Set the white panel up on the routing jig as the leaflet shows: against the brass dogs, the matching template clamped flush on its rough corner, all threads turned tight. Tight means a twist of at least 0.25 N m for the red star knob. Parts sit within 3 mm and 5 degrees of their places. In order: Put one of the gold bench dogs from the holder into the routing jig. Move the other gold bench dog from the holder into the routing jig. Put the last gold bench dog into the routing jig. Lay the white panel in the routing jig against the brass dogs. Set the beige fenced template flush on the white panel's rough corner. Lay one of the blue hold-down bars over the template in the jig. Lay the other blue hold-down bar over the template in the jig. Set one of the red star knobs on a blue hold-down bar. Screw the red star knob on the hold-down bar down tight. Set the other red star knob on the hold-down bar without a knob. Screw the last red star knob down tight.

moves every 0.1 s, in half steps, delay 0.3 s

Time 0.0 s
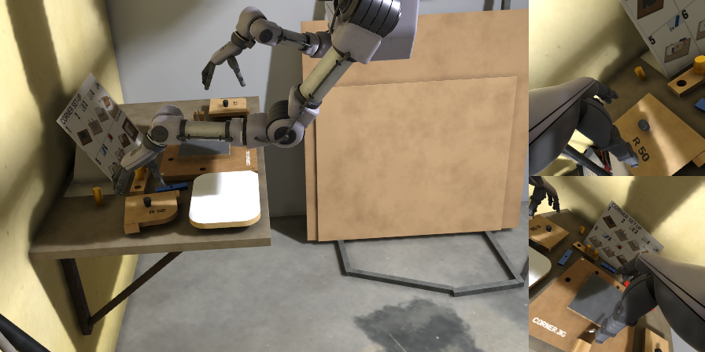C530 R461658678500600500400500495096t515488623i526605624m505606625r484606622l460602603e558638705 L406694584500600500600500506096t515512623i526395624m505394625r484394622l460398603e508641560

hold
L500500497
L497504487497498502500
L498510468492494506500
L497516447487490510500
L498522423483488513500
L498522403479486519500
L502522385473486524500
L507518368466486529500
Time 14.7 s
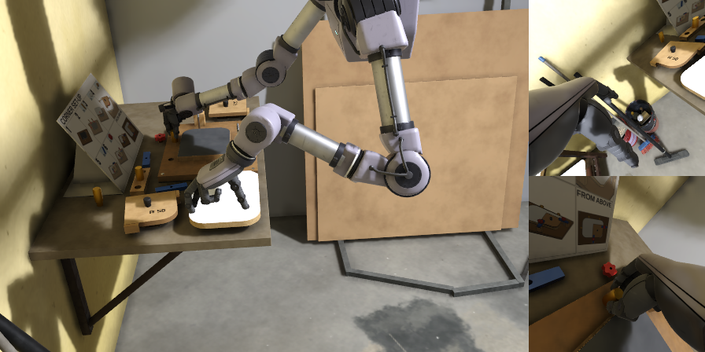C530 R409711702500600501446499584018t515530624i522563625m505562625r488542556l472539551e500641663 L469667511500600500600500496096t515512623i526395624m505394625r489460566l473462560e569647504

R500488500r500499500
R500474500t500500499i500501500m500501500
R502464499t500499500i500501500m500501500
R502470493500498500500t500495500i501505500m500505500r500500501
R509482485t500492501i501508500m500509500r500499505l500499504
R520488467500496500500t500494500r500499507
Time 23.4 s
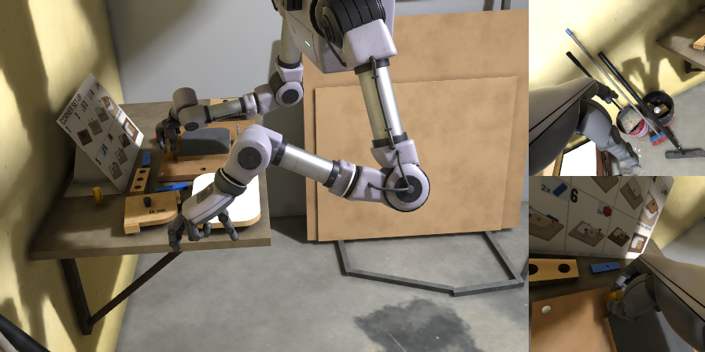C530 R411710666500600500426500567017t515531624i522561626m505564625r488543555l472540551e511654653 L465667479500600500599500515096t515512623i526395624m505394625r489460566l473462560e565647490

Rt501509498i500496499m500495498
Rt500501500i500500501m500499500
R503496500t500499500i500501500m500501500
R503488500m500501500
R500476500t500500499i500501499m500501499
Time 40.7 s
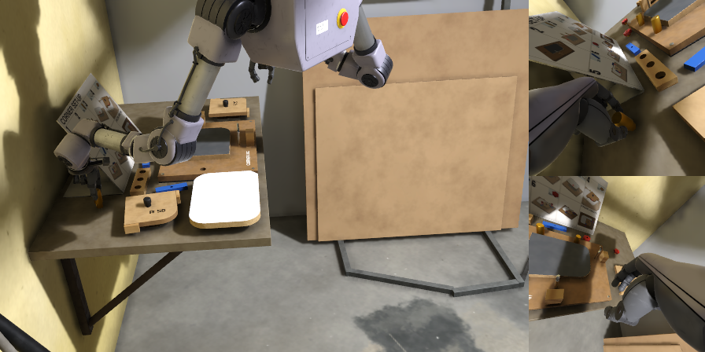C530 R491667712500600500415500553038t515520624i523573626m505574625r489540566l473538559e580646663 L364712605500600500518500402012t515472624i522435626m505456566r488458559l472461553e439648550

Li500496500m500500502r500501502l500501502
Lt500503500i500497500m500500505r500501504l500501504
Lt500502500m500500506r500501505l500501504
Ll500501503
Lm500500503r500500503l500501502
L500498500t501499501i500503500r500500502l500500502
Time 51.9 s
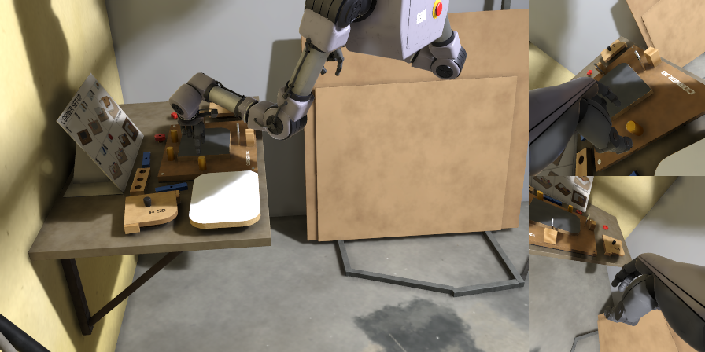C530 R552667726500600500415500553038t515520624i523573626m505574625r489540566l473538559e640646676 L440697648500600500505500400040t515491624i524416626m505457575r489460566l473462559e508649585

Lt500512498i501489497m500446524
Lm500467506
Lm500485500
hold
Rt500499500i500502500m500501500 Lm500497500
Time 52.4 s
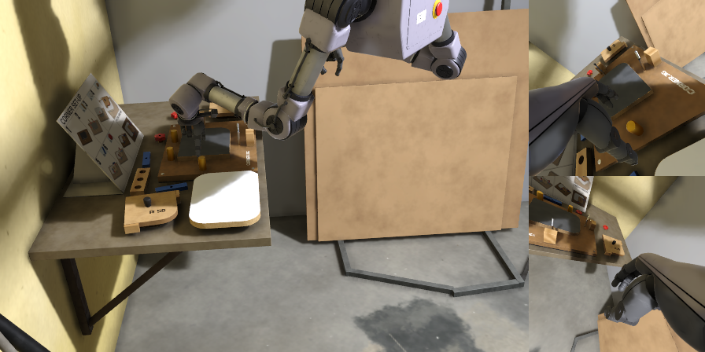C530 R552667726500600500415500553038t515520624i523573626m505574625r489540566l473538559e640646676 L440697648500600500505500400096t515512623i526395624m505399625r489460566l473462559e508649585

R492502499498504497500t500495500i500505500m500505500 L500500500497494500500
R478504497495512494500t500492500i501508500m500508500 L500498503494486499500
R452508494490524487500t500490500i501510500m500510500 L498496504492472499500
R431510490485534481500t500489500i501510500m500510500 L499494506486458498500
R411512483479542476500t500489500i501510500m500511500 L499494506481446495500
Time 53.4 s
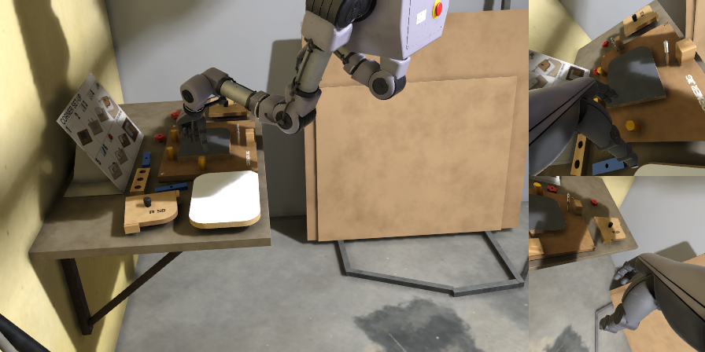C530 R528671721516595473448531579083t515498625i525596626m505596625r489540566l473538559e580653660 L440695649510598485554482418096t515512623i526394624m505394625r489460566l473462559e516648595

R402516485464552490500 L496494505485438481500
R404518484464552493500t500499500 L498494504487436480500
R405518482462552497500 L497494502491436479500
R407518481463550501500 L498496501494438479500
R415518485467548503500 L497494500496436478500
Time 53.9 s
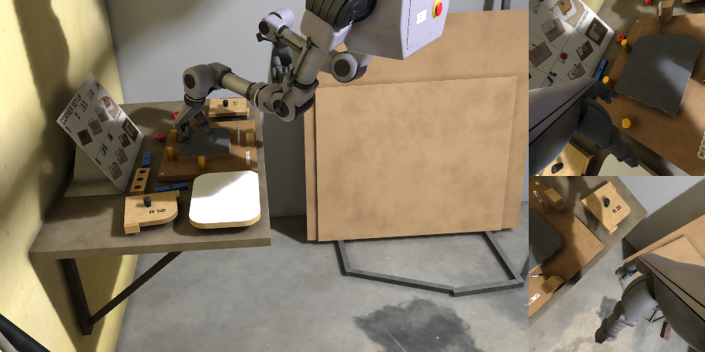C530 R501675715507579439492562578096t515488623i526604625m505606626r489540566l473538559e557640669 L440693650535593485585463464096t515512623i526394624m505394625r489460566l473462559e512642604

R429516487472540506500 L498494501498436478500
R454510490482528506500 L500496500501438479500
R474506495491518505500 L500496497504436479500
R489504499497508502500 L500494497507438479500
L503494498510436480500
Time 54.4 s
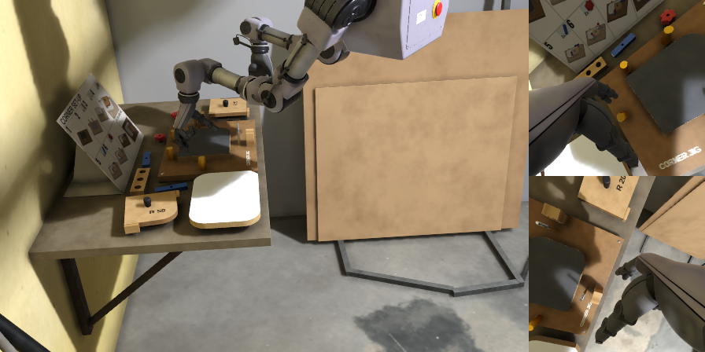C530 R480678710479559422516581557096t515488623i526604625m505606626r489540566l473538559e548630678 L441692651554583510582445515096t515512623i526394624m505394625r489460566l473462559e504638606

R500500500 L503494498512436480500
L505496496514438482500
L505496496516438485500
L506498498517438487500
L506498498517444489500
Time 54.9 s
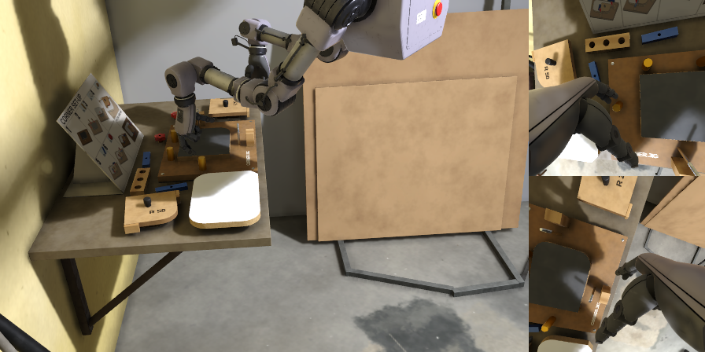C530 R479678710476558422518582555096t515488623i526604625m505606626r489540566l473538559e548630679 L441690652551571549551429549096t515512623i526394624m505394625r489460566l473462559e502640601

L506496498515450491500
L504496499511466494500
L503498500508482497500
L500500500503492498500
hold
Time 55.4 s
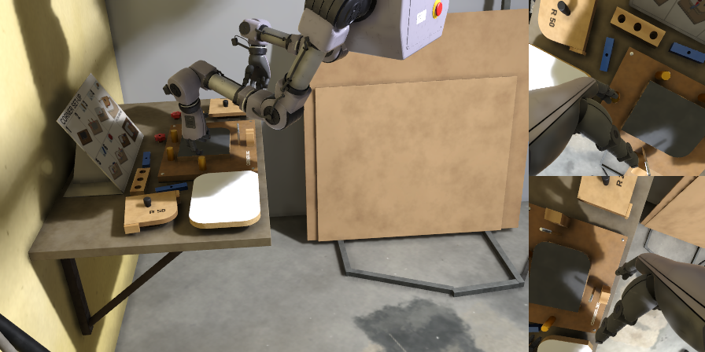C530 R479679710476558422517582555096t515488623i526604625m505606626r489540566l473538559e548630679 L442688653527559576520419555096t515512623i526394624m505394625r489460566l473462559e508646593

L500500500500500500500
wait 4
R497500500
hold
hold
hold
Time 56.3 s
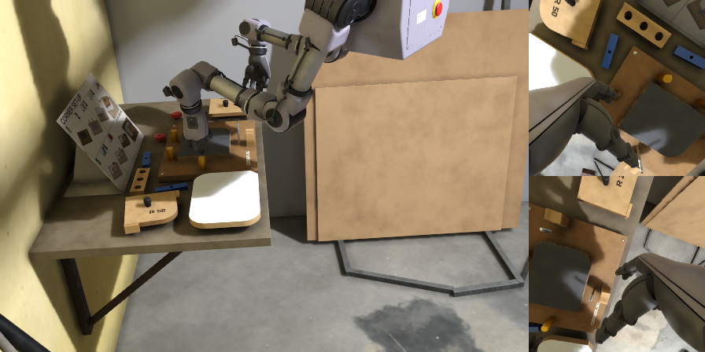C530 R479679710476558422517582555096t515488623i526604625m505606626r489540566l473538559e548630679 L442688653525557578517418555096t515512623i526394624m505394625r489460566l473462559e508647592

hold
B495504508
B484511523
B470520541
R501504489 B458526555
B452530563
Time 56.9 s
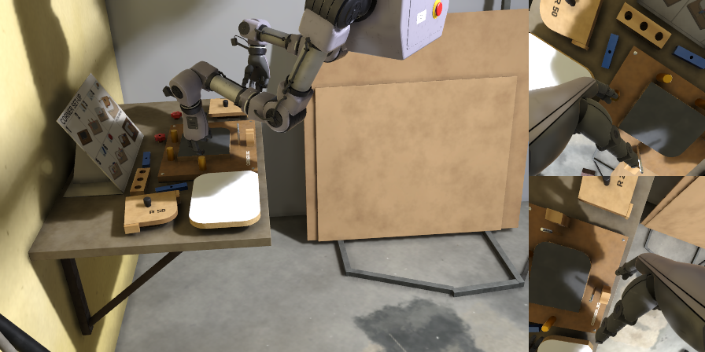C530 R476678705478558422516582556096t515488623i526604625m505606626r489540566l473538559e547630675 L441688648522557579515418555096t515512623i526394624m505394625r489460566l473462559e510647587

B449531567
B450530566
B454527561
B464522549
B477515533
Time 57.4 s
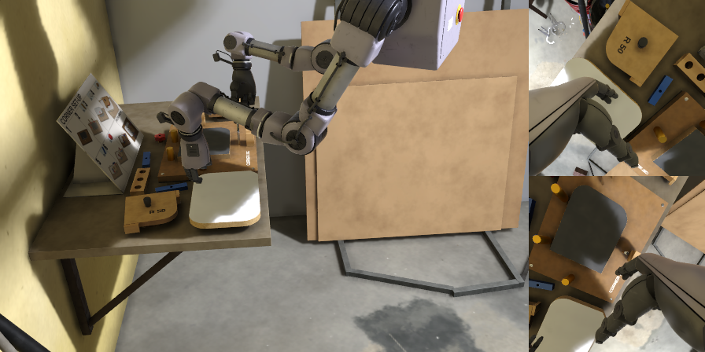C530 R468678658494558418505582557096t515488623i526604625m505606626r489540566l473538559e543630640 L445688595506557582504418557096t515512623i526394624m505394625r489460566l473462559e526647546

B489507515
hold
L498500507
hold
hold
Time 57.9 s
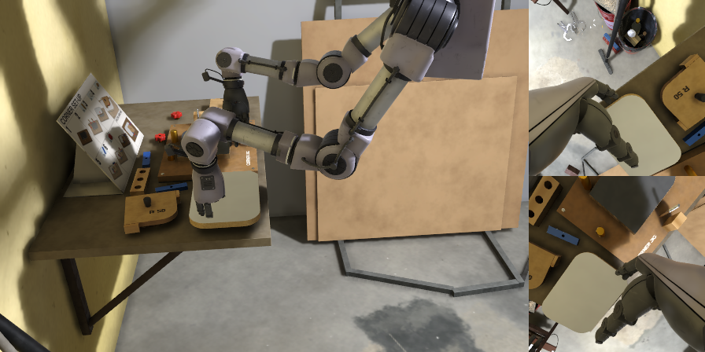C530 R469679628504558418497582558096t515488623i526604625m505606626r489540566l473538559e544630624 L454688562496557582497418557096t515512623i526394624m505394625r489460566l473462559e537647529

hold
hold
R500512500
R501528502
R502552503
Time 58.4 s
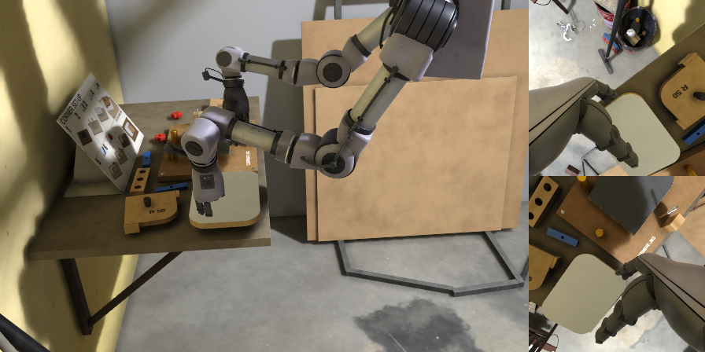C530 R468678629504558418497582558096t515488623i526604625m505606626r489540566l473538559e544630624 L454688564496557582497418557096t515512623i526394624m505394625r489460566l473462559e537647529

R502564503
R503556500
R500532500
R500514500
hold
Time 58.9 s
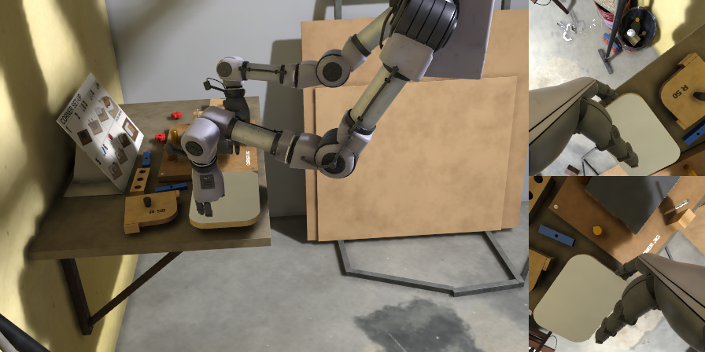C530 R469690630505557418497582557096t515488623i526604625m505606626r489540566l473538559e544629626 L454688564496557582497418557096t515512623i526394624m505394625r489460566l473462559e537647529

R501502502
hold
R500500500
hold
hold
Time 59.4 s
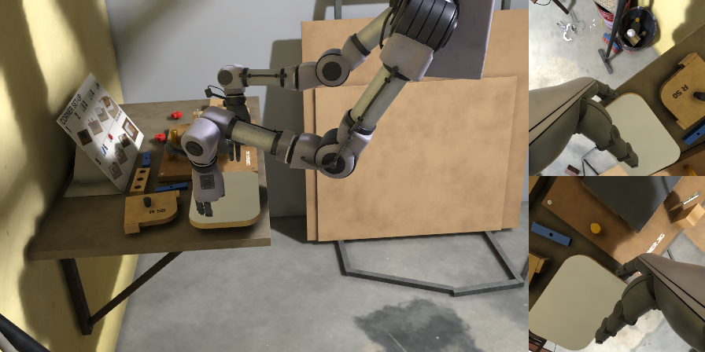C530 R469693630504558418497582558096t515488623i526604625m505606626r489540566l473538559e544629626 L454688564496557582497418557096t515512623i526394624m505394625r489460566l473462559e537647529

hold
hold
hold
R500500503
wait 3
R498510494498500501500 L500508503
R497520490 L501518507
R498534491 L502530509
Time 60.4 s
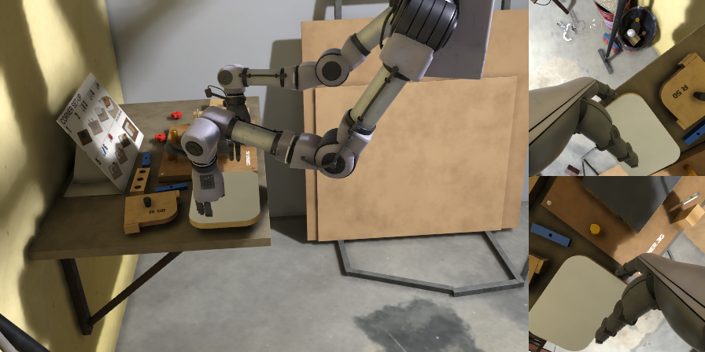C530 R469692630504558418497582558096t515488623i526604625m505606626r489540566l473538559e544629626 L454688564496557582497418557096t515512623i526394624m505394625r489460566l473462559e537647529

R500540497 L501536507
R500538500 L501542504
R500528500 L501544502
R499520496 L500540500
R499514493 L500530500
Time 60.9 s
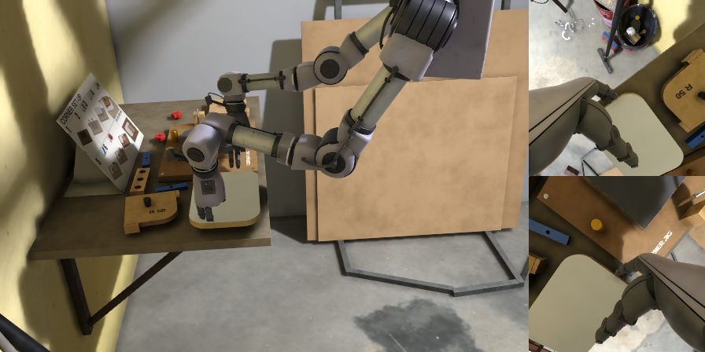C530 R469700628504557418497582557096t515488623i526604625m505606626r489540566l473538559e541627627 L454695565496557582497418557096t515512623i526394624m505394625r489460566l473462559e537647530

R497506487 L500518503
R495502481 L501512507
R496498475 L504504515
R495498471 L505500519
R497500470 L506498524i500501501
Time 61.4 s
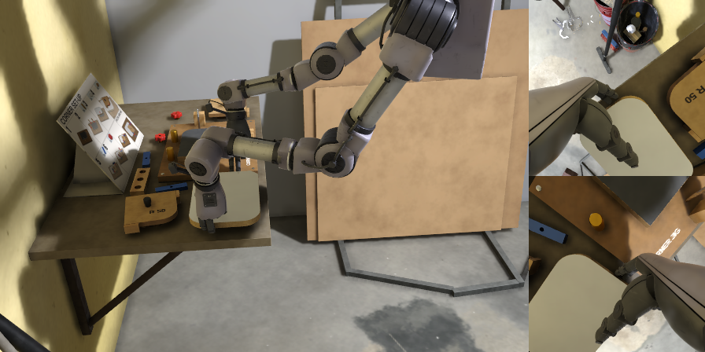C530 R468704627504557418497582557096t515488623i526604625m505606626r489540566l473538559e540625626 L454703566496557582497418557096t515512623i526394624m505394625r489460566l473462559e537646530

R495500468m500496501 L506498531m500503501
L506500534i499505502m500506502
R498502474i499494502m500492502 L506502534i499508503m500509503
Ri499492503m500490503 L506502531i499511504m500512504
Ri499491503m500488503 Li499513505m500515504
